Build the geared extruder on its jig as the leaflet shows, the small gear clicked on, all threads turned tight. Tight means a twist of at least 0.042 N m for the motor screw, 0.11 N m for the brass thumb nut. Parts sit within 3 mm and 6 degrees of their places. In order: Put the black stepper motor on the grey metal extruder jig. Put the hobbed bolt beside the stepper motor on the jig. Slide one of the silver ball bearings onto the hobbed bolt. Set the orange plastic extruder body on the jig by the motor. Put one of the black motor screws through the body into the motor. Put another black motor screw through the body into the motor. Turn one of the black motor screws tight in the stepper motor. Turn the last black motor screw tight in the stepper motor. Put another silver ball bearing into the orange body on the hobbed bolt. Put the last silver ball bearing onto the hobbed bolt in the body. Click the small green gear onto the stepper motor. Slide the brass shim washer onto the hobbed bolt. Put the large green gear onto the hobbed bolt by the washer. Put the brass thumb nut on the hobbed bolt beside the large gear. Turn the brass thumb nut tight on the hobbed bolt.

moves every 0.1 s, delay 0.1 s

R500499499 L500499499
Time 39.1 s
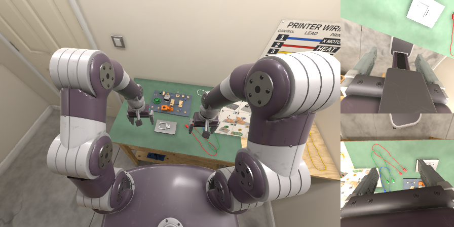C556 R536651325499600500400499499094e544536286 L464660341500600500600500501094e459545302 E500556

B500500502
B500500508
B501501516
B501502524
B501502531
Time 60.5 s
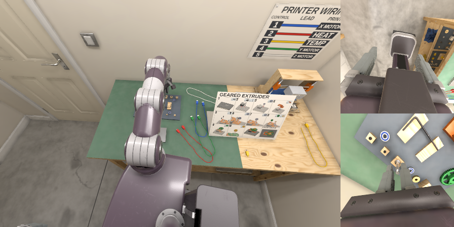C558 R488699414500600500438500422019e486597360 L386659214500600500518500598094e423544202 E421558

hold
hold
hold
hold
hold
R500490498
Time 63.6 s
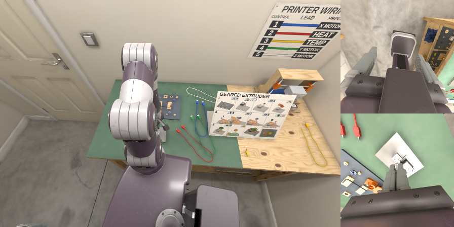C558 R479689338500600500441500419007e480562329 L386658215500600500518500598094e423544202 E421558

R500512500501502500500
R500508499
R501504499
R501502500
R500503500
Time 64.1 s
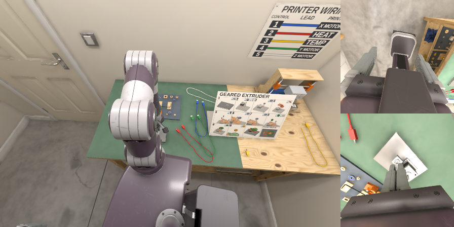C558 R479694338500600500439500420007e480567328 L386659215500600500518500598094e423544202 E421558

hold
hold
R500501500500500500539
hold
hold
hold
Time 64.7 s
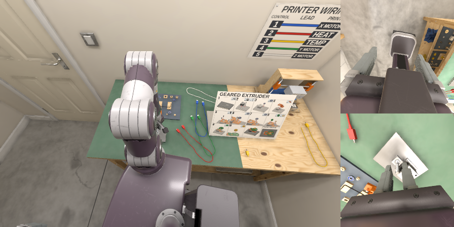C558 R479694338500600500439500420046e480567328 L386659215500600500518500598094e423544202 E421558

hold
hold
R501490498
R501480500
R500474510
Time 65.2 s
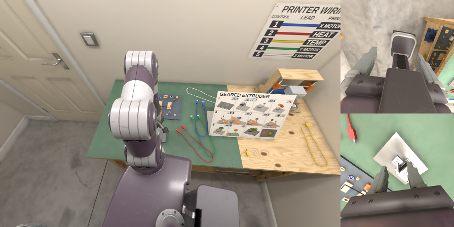C558 R479691338500600501439500420046e480563328 L386658215500600500518500598094e423544202 E421558

R499472519
R499480524
R499490527499499500500
R499495527e499497522 Le501500500
R499496526500499500500e499499513
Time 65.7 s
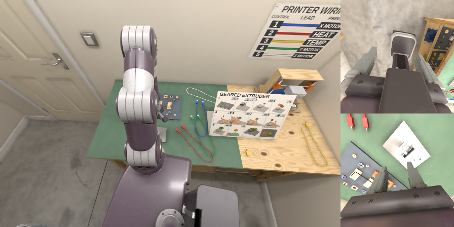C558 R478681349500600500440500420046e480554339 L386659215501600500518500598094e423544202 E421558

R500498533
R500504547501499500500
R500509559501498499500
R500513562500498500500
R500516561500498500500
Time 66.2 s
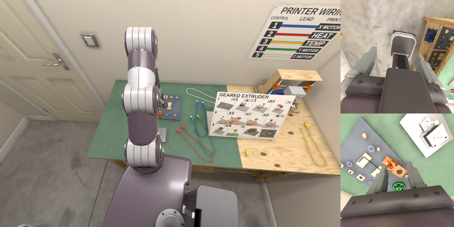C558 R477685375500600499442499419046e479565349 L386660215500600500518500598094e423545202 E421558

R500516561
R501517558
R501519550
R501520541
R500521530
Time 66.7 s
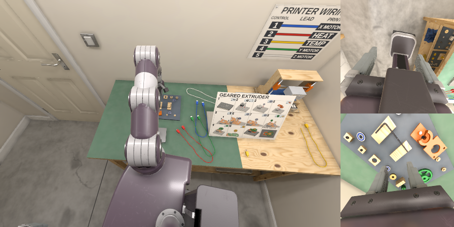C558 R476696405500600498443498418046e479589360 L386660214500600500518500598094e423545202 E421558

R500519519
R500514509
R500509502
hold
R501500499
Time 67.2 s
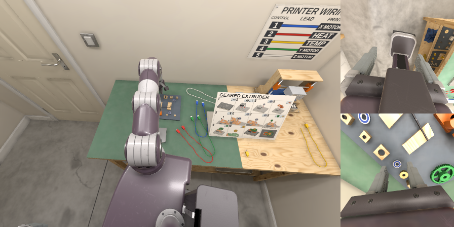C558 R476704413500600499443499418046e479599361 L386660214500600500518500598094e423545202 E421558

hold
hold
R501504499501500500487
R501509499
R501511499
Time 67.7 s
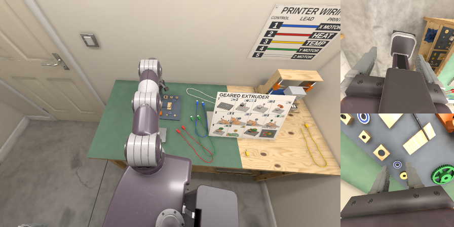C558 R476706413500600500443500418033e479601362 L386660214500600500518500598094e423545202 E421558

R501510499
R501508498
R500504499
R500502499
hold
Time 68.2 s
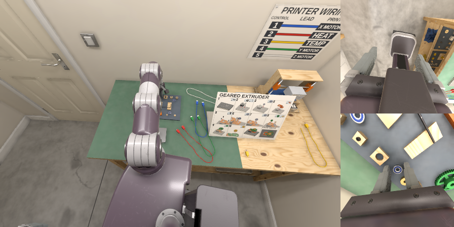C558 R476710413500600500443500418033e479605362 L386660214500600500518500598094e423545202 E421558

hold
hold
R501498499500500499467
hold
hold
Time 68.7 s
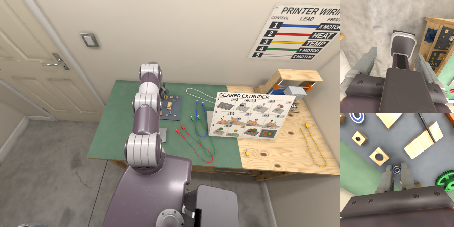C558 R476710413501600500443500418021e479605362 L386660214500600500518500598094e423545202 E421558

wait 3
R500490498
R500480496
R501472485500498501500
R501467471500496501500
R501466456500494500500
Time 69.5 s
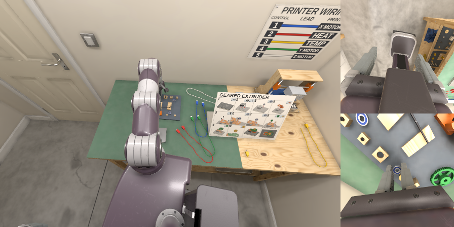C559 R476701409500600501445501416021e479589359 L386660214501600500518500598094e423545201 E421558

R501468446499490500500
R500471441498487500500
R500473440498485500500
R500474439498483500500
R500476439498483500500
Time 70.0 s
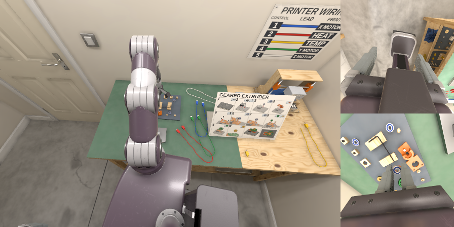C558 R477685380500600502465502406021e479562346 L386660214501600500518500598094e423545202 E421558

R499480438499484500500
R498485438499485500500
R499493445498489499500
R500501453498492499500
R500508462499495500500
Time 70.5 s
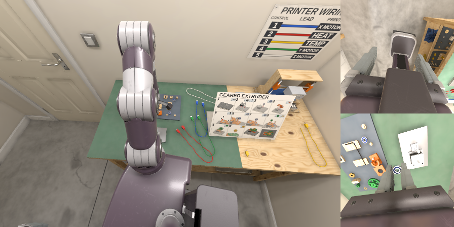C558 R478677349501600501490501400021e479551334 L386660215501600500518500598094e423545202 E421558

R500513471500497500500
R501515479
R501512488
R500507495
hold
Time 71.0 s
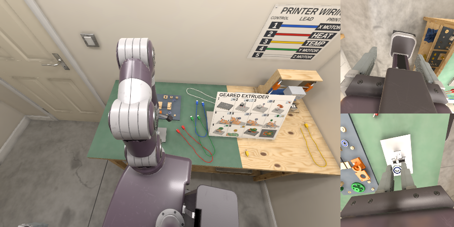C558 R478684338501600501494501400021e479558326 L386660215500600500518500598094e423545203 E421558

hold
hold
R503506498
R505512499
R504512499
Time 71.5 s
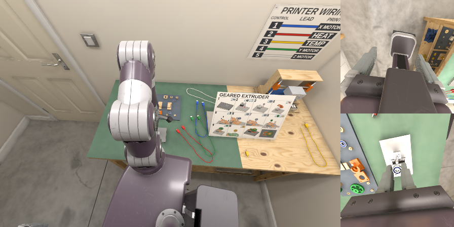C558 R478687338501600501495501400021e480561327 L386660215500600500518500598094e423545202 E421558

R502509499
R501506500
R500505500
R500510499
R500516499
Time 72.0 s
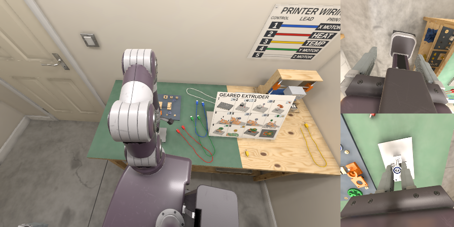C558 R479692338501600501494501400021e480566327 L386660215500600500518500598094e423545202 E421558

R501518499
R501519499
R500516500
R500511500
R500508499
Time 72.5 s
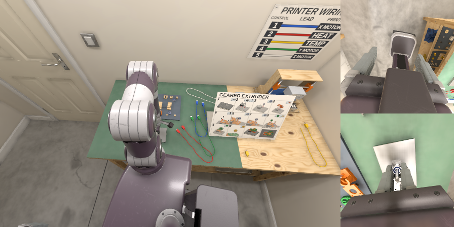C558 R479702338501600501494501400021e480576327 L386660215500600500518500598094e423545202 E421558

R500505499
R500502499
hold
hold
R501500499500500500525
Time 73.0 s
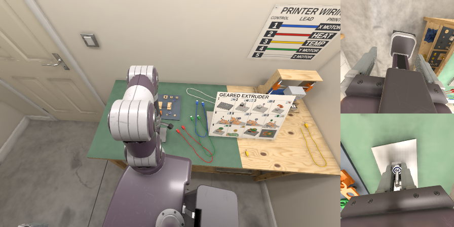C558 R479704338501600501494501400021e479578326 L386660215500600500518500598094e423545202 E421558

hold
hold
R500499500
hold
R500499499
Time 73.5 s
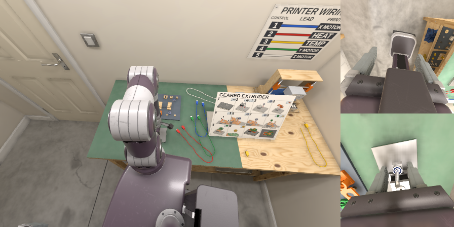C558 R479705338501600501494501400046e480578326 L386660215500600500518500598094e423545202 E421558

hold
hold
R501491499500500500505
R501481499
R500472499
R500467500
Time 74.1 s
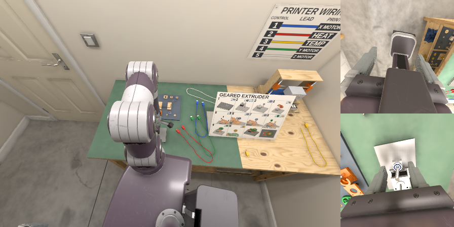C558 R479697338501600501494501400051e480570326 L386660215500600500518500598094e423545202 E421558

R500467504500499500500
R500471511
R499479529499497500500
R498489545499494501500
R498502555499493501500
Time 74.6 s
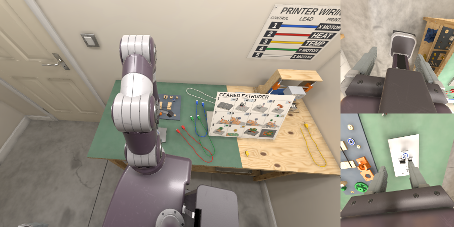C558 R478683350501600501500501400051e479557337 L386660215500600500518500598094e423545203 E421558

R498512556500492501500
R498517550500493500500
R498520540501495500500
R498521529501497500500
R499520521
